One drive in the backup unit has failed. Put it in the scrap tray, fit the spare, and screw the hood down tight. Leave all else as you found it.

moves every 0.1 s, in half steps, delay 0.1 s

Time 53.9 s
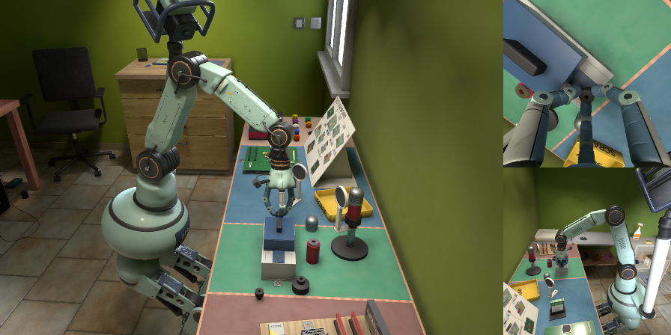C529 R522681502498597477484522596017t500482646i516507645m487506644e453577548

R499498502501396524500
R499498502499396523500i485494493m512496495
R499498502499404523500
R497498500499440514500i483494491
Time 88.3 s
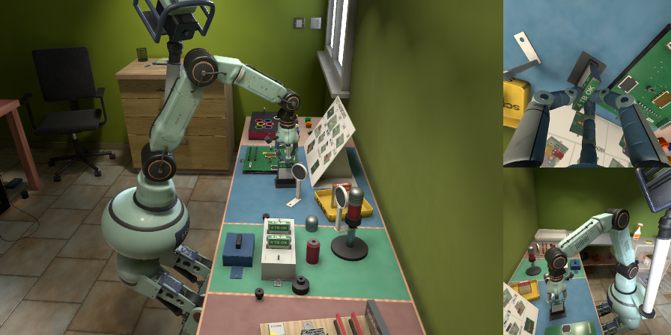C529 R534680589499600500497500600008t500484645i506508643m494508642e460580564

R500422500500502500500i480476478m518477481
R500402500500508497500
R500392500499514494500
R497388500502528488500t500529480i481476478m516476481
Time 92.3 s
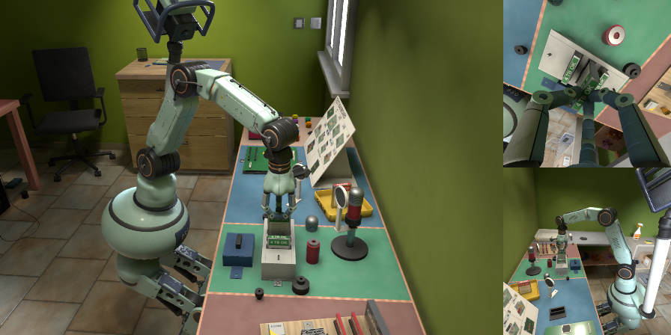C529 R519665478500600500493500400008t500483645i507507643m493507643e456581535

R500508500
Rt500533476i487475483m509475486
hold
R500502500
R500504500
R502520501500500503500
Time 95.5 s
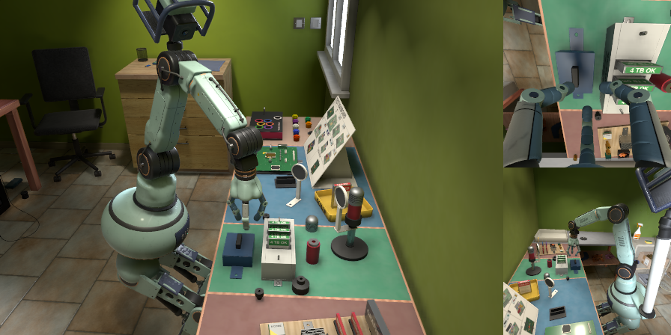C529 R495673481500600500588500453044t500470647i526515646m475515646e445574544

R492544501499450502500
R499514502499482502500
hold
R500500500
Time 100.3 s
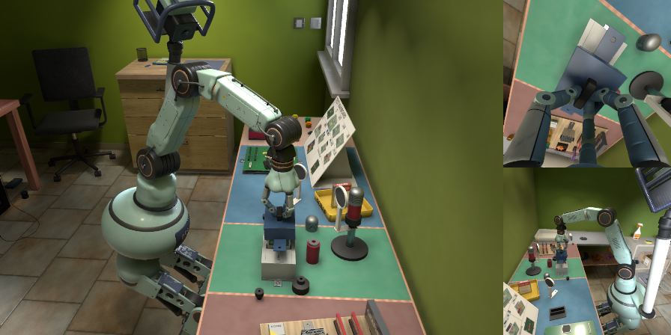C529 R521666479500600501600500492010t500483648i507508645m492508645e458582535

Rt500527484i491478488m510480488
R499498502
R499500502i491479489m509479489
R500508500501500506500
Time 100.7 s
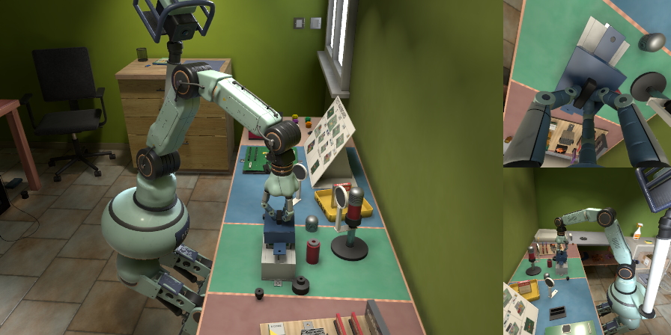C529 R521667479500600501600500492010t500482648i507507645m492507645e458582535

R501514498501500508500
R503518497501500506500
R500520500
R499520502
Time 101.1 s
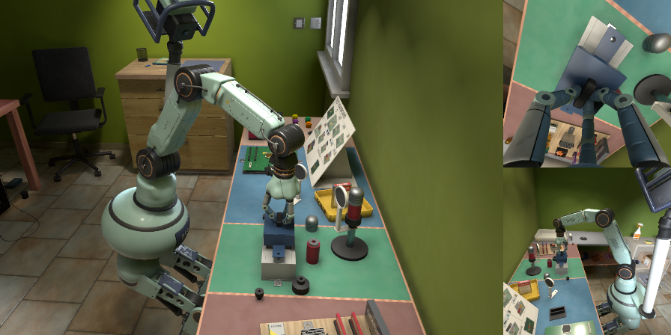C529 R521670479496600501600504492010t500482648i507507645m492507645e460584534

R499520502
R500520503
R499518504
R499518504t500526486i480485483m521486483
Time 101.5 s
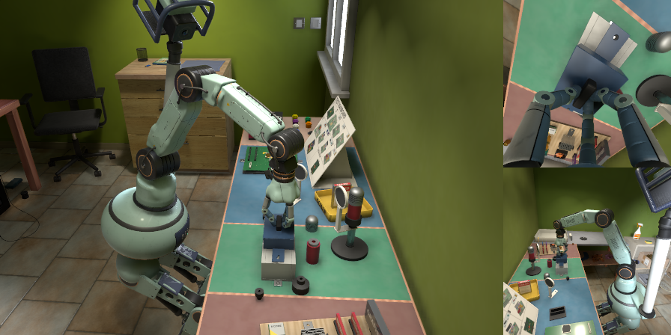C529 R521672478497600501600504493010t500482647i507507645m491507645e460584533

hold
R501518506502500501500
hold
R502514504
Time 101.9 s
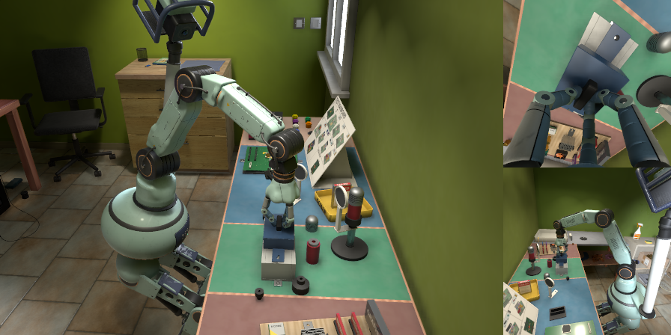C529 R521673478496600501600504493009t500483647i505509644m493508644e460584533

R502504504
R502492504
R500488503
R497488503500498500500
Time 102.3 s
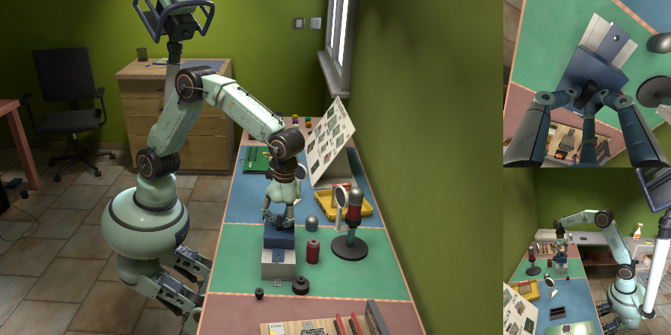C529 R521672479495600501600505493009t500483647i505509644m493508644e460584533

R497492500
hold
hold
hold
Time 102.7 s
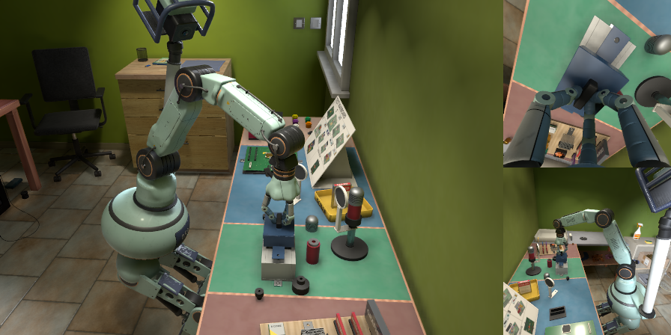C529 R521670479495600501600505494009t500483647i505509644m493509644e460584533

R499502502497498500500
R499504502496496502500
hold
R500500500499498502500
hold
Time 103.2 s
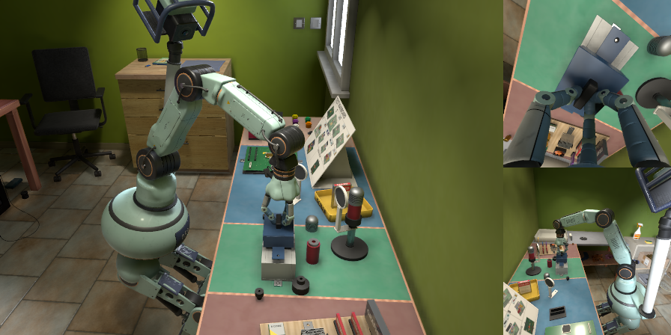C529 R520671479495600499600505495009t500483647i505509644m493509644e460584534

hold
R502504501
R502508501
R502512501497500500500
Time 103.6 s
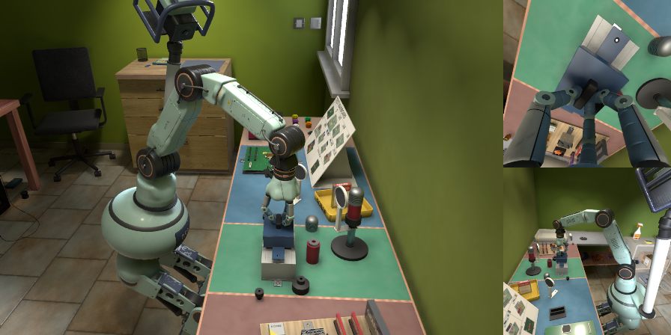C529 R520671479494600499600506496009t500483647i505509644m493509644e460584534

R502514501
R499512502499500502500
R500508500499500502500
R500504500
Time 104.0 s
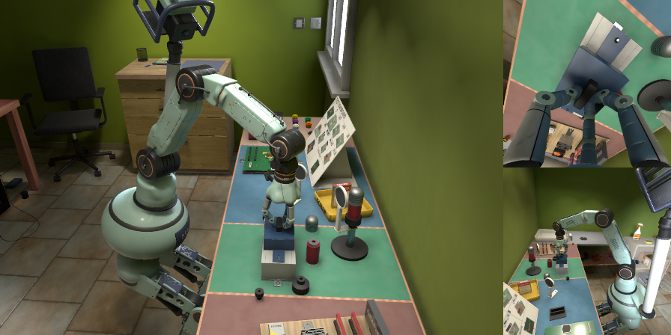C529 R521674479494600498600506496009t500484647i505509644m493509644e461584534

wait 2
Rt500513494i491491493m510491493
Rt500500499i499500500m501500500
Rt500498500i502501500m498501500
Rt500496500i503502500m497502500
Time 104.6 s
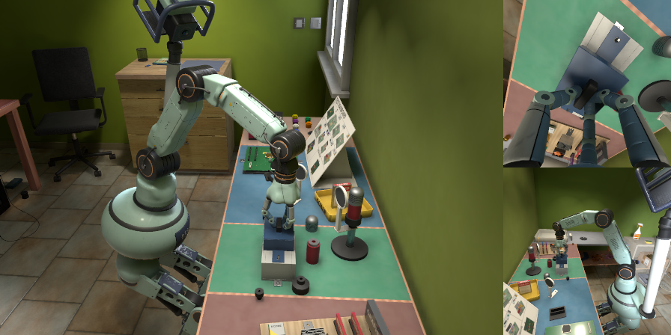C529 R521674479493600497600507496012t500482647i506510644m492510645e461584534

Rt500491500i512505501m489505500
Rt500484499i521508502m481507501
Rt500490500i518505502m484505502
Rt500496500i513503502m491502501
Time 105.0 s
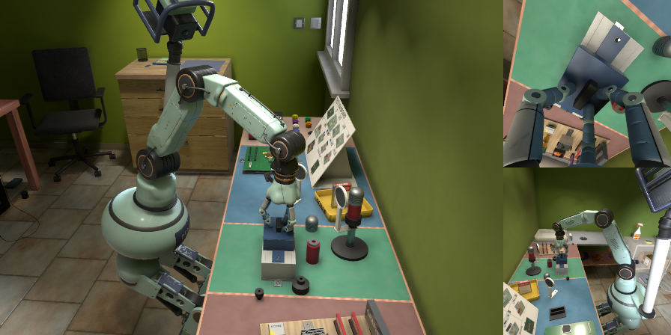C529 R521675479493600497600506496037t500469646i518515645m479515645e461584534

Rt500501500i510501502
Ri509501502
R500500500
Ri508502502
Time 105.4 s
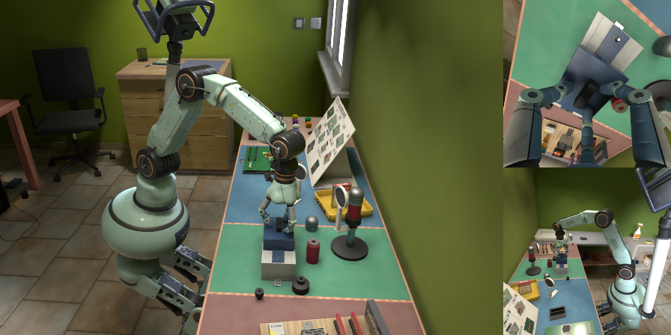C529 R521674479494600497600506496046t500469647i526515645m474516646e461584534

R500486500500498500500
R500464500500492500500
R498452519500472500500i499500500
R493454549503444500500i495499499
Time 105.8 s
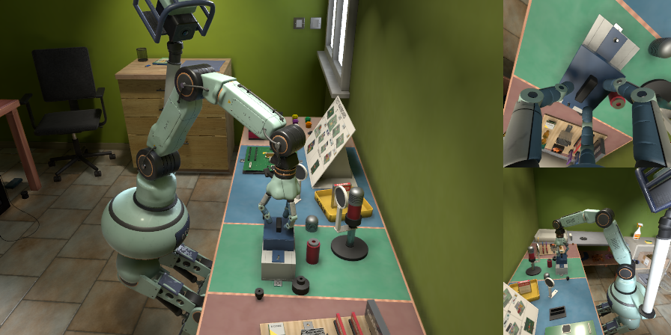C529 R521669479494600497600506501050t500469647i533517647m474516646e460583535

R489470579506426499500
R487490595507424501500i496499500
R486504602506424499500
R486508605506424499500
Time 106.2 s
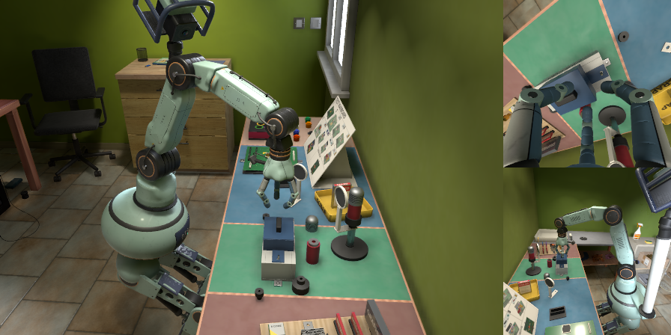C529 R519664497496600498586505552047t500469647i528516647m474516646e452578543

R483520603506422499500
R482540594504418498500
R483564574504416498500
R483584549504418498500
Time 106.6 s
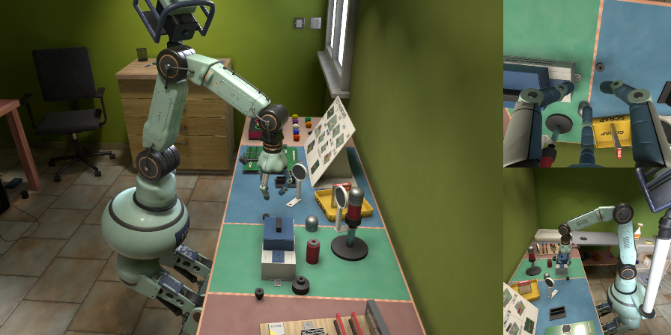C529 R515671518498600499541502591046t500469647i527515647m474516646e444573551

R486592527504424498500
R486590517503434497500
R491566511501454498500
R495530506500478500500
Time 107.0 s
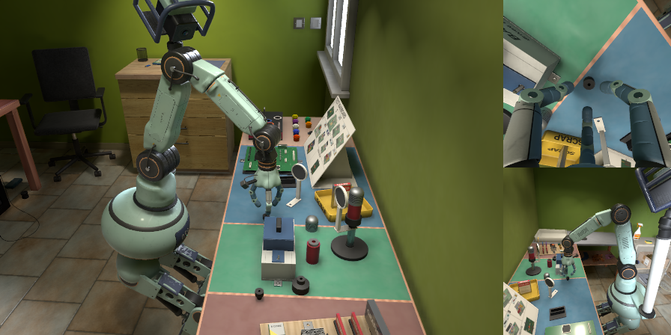C529 R512690524499600500489500599046t500469647i527515647m474516646e447574551

hold
hold
hold
R501518498t500512500i489494500m509494500
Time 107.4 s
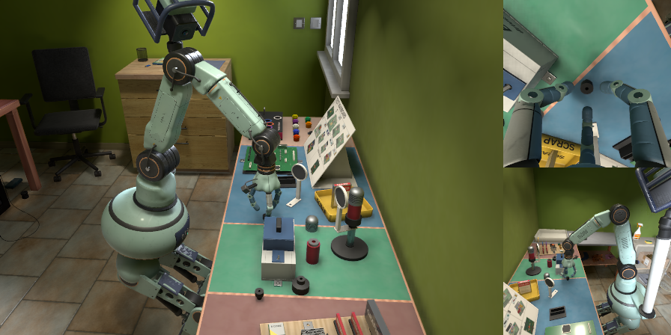C529 R512692525499600500483500599046t500469647i527515647m474516646e449575550

R501534498
R501534498t500512500i489493499m510494500
R500520500t500505500i494497499m504498500
R498510499t500504500i496498500m504498500
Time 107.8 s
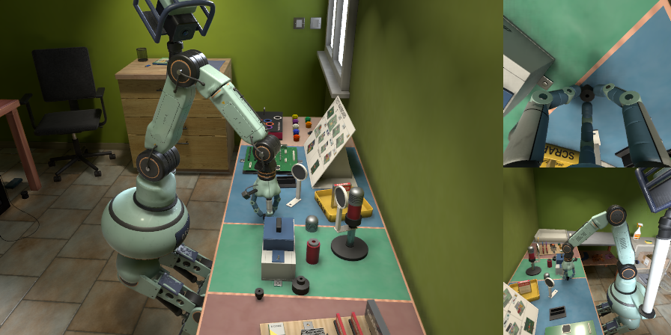C529 R512698524499600500483500599022t500482647i516509647m483510646e452576549

Rt500503498i496498498m504498498
Rt500509496i489493494m512493494
Rt500514493i482489489m518489489
Rt500515492i481489488m519489488
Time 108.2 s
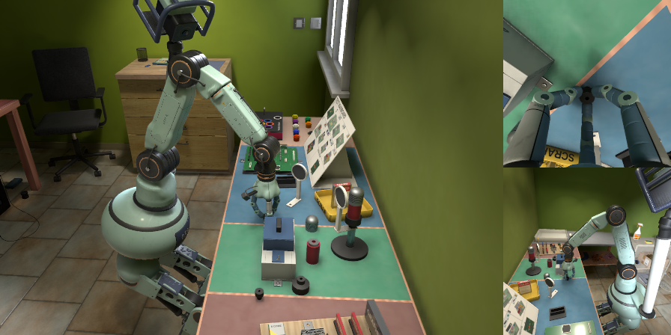C529 R512699524499600500483500599018t500484646i514508646m484509646e453577549

R499498502i482490489m519489489
R500478500t500514493i482491489
R500452500500496500500
R500422500501484498500
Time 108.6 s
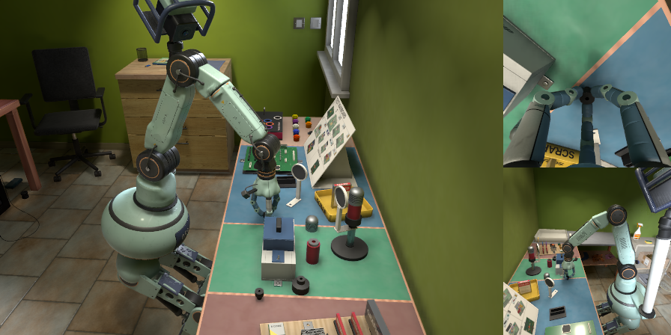C529 R512695524499600500483500599017t500484646i514507646m485509646e451576549

R503402497501468498500
R511404478500454500500
R521420452499446502500
R532452423500446500500
